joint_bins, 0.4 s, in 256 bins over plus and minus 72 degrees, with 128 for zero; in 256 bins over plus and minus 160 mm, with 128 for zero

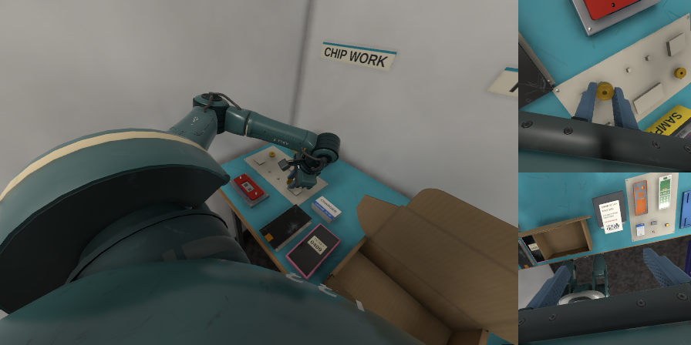R joints 156 47 -126 101 -47 101 -136, 372 -256 406, 0 0 -100, 0 -100 0, 110. L joints 79 55 -94 109 -114 100 18, 427 323 60, 1 41 -91, 61 72 33, 25. Torso joints 371. Base. Head 52 44. Camera 80 65 502, 45 57 -69, 79 -62 0

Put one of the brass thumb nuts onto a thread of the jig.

128 128 128 128 128 128 128 255 119 161 139 151 138 110 175 48 128 128 128 128 128 128
